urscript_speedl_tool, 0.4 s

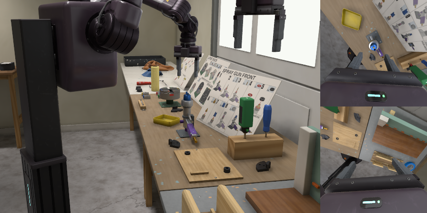R 239 64 834, 0 100 0, 56 0 -83, 110. L 117 229 1418, 0 100 0, 91 0 -41, 66. Base. Camera 505, 0 26 97, 100 1 0

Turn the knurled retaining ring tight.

halt
